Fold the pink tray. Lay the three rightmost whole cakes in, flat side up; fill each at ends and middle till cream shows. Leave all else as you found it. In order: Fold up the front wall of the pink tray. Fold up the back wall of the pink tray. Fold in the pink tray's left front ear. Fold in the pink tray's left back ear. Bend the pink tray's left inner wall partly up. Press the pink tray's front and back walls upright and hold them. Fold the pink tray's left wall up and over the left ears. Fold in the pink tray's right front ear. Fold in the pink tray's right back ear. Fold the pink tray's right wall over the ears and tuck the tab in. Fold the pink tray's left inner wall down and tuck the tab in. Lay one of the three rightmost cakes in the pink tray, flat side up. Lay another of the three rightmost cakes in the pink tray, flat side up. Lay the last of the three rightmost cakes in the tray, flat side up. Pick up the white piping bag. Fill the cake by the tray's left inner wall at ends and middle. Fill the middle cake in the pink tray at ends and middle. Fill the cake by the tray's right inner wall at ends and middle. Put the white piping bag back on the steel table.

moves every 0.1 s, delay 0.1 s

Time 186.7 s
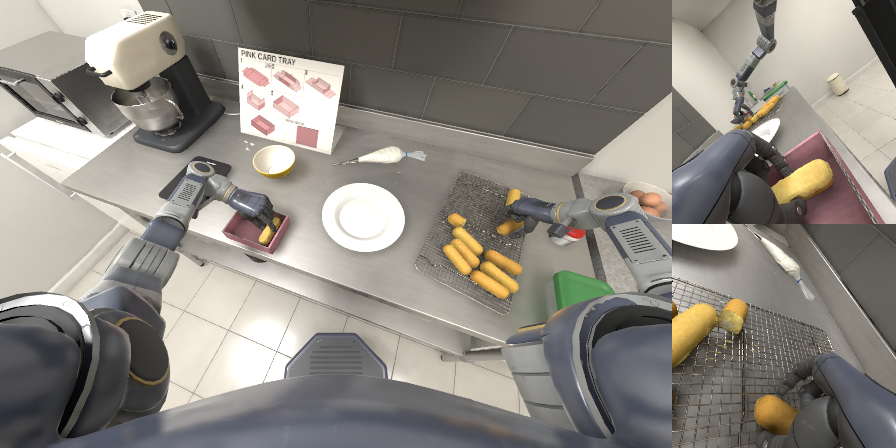C558 R636648342501600500457500590027t521516625i521576626m505540563r490538559l479538554e626580248 L451650342541590484416544530012t521474625i521434626m506460564r490462559l479462554e411600289 E500558

R500498499
Re501497502
hold
hold
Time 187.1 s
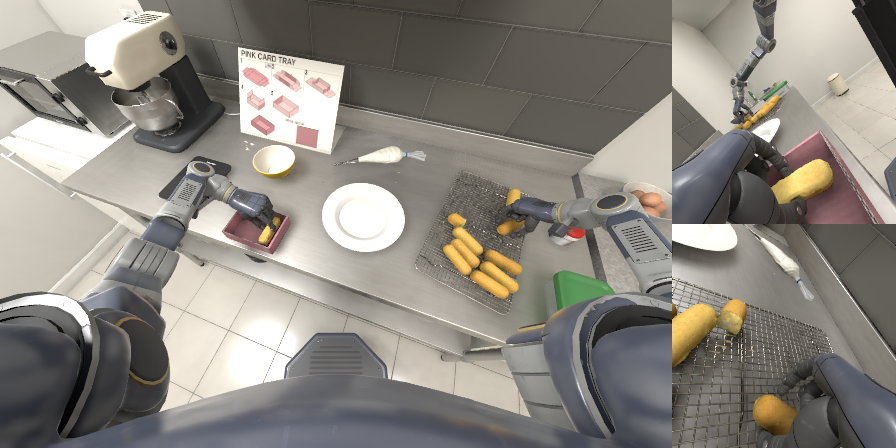C558 R636648342501600500457500590027t521516625i521576626m505540563r490538559l479538554e626579248 L451650342541590484416544530012t521474625i521434626m506460564r490462559l479462554e411600289 E500558

Rt500511500i500490500
hold
hold
Rt500503500
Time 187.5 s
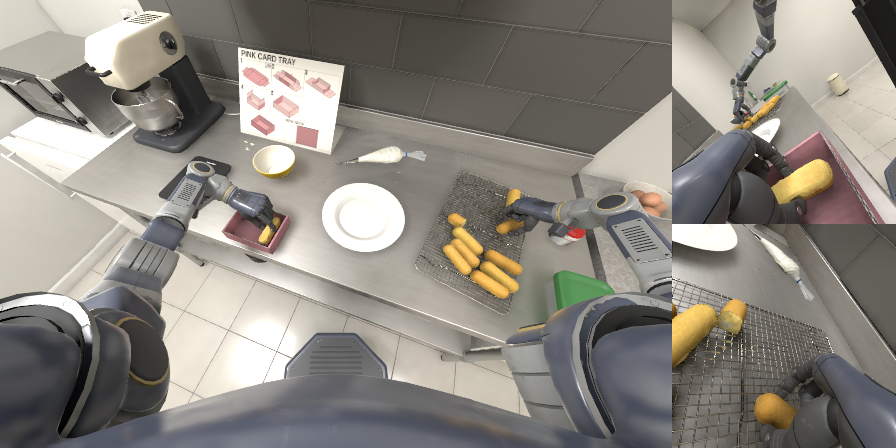C558 R636648342501600500457500590014t521525625i521568626m505540563r490538559l479538554e626579248 L451650342541590484416544530012t521474625i521434626m506460564r490462559l479462554e411600289 E500558

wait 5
Lt500502500i500498500
hold
hold
hold
